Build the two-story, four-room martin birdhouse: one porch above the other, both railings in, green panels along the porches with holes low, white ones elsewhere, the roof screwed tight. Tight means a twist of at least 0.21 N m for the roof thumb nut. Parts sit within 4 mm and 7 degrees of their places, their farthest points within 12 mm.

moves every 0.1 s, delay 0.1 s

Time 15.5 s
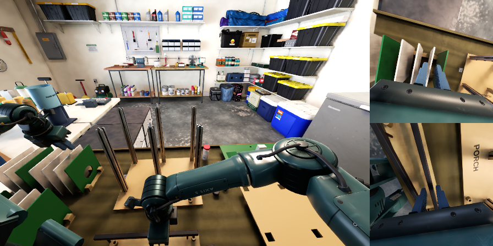C531 R483630290500600500497500600023e554551289 L372594353499594535600499506020e369548259 E519531

R500514500
hold
hold
R500500500500500500476
hold
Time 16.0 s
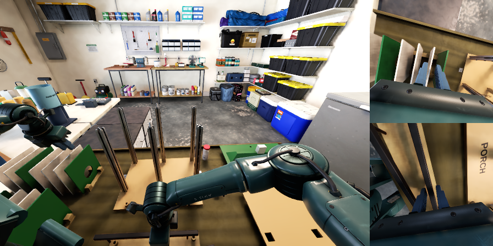C531 R483634290500600500497500600023e553553289 L372594353499594535600499506020e369548259 E519531

hold
hold
hold
hold
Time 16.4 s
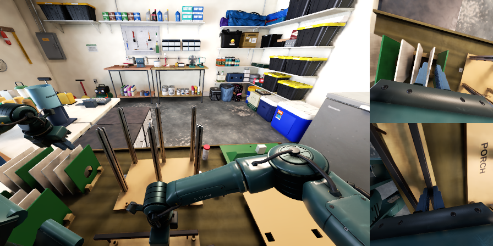C531 R483634290500600500497500600011e553553289 L372594353499594535600499506020e369548259 E519531

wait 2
R500493500
R500486501
R500479502
R501476505
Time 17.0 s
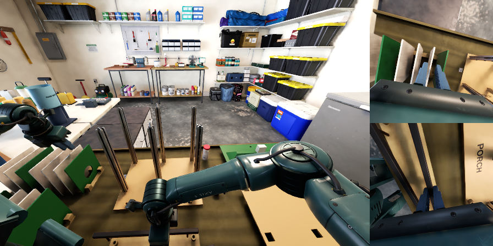C531 R483629290500600500497500600011e554550290 L372594353499594535600499506020e369548259 E519531

R502480517
R504487531
R506494544500499500500
R506499550
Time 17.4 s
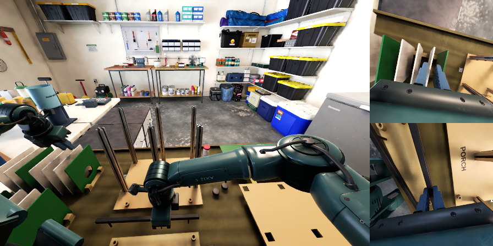C531 R485623302500600500497500600011e556547290 L372594353499594535600499506020e369548259 E519531

R505502547500499500500
R505503540
R503508526
R501512512
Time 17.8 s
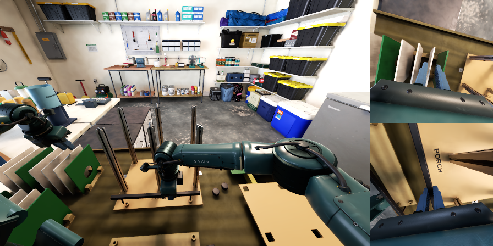C531 R487624318500600499496501600011e553550289 L372594353499594535600499506020e369548259 E519531

R500510503
hold
hold
hold
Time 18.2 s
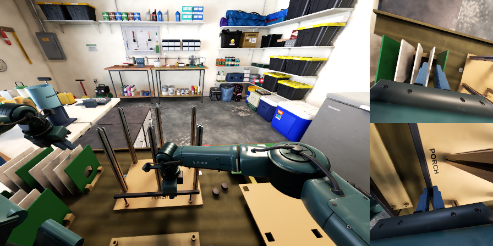C531 R487627319501600500496500600011e552552289 L372594353499594535600499506020e369548259 E519531

R500501500
R500503499
R500505499501499500500
R500506499
R500506500500500500500
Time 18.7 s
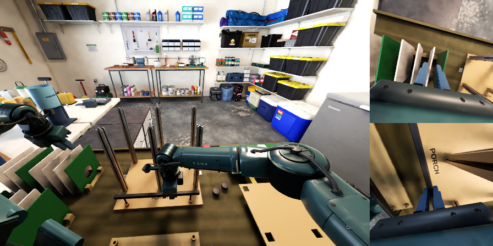C531 R487628319501600500495500600011e552552289 L372594353499594535600499506020e369548259 E519531

R500507500
R500509500
R500510500
R500507500
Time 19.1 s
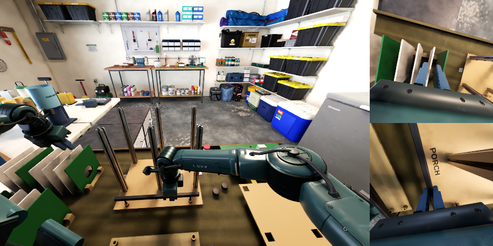C531 R487631319500600500495500600011e552555289 L372594353499594535600499506020e369548259 E519531

hold
hold
R500505500
R500509500
R500512500
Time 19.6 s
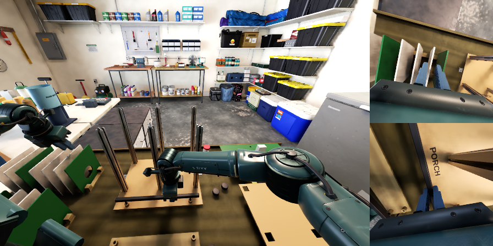C531 R487632319500600500495500600011e552555289 L372594353499594535600499506020e369548259 E519531

R500515500
R500516500
hold
hold
R500512500
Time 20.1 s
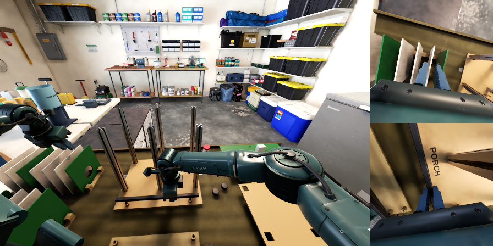C531 R487633320500600500495500600011e551555290 L372594353499594535600499505020e369548260 E519531

R500507500
R500504500
R500501500500500500510
R500500500
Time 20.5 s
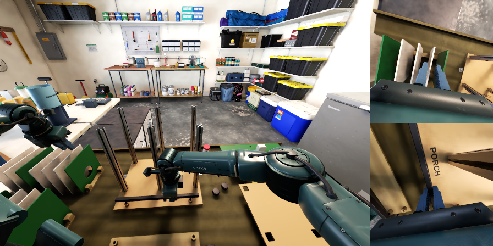C531 R487632319500600500495500600013e552555289 L372594353499594535600499506020e369548259 E519531

hold
hold
hold
hold
L500507500500500500496
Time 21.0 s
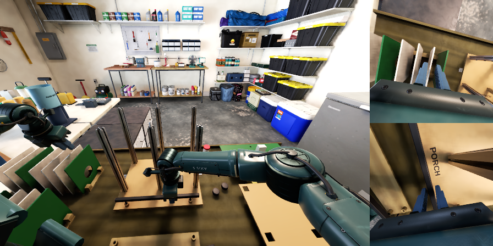C531 R488632319500600500495500600021e552555289 L372594353499594535600499506020e369548259 E519531

L500515500
L500520500
L500521500
L501519499e500502499
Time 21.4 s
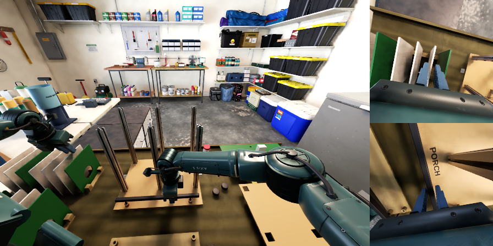C531 R487632319500600500495500600021e552555289 L372601353499594535600499506016e369548259 E519531

L501515499e501505500
L500508500e500503500
hold
R500501500
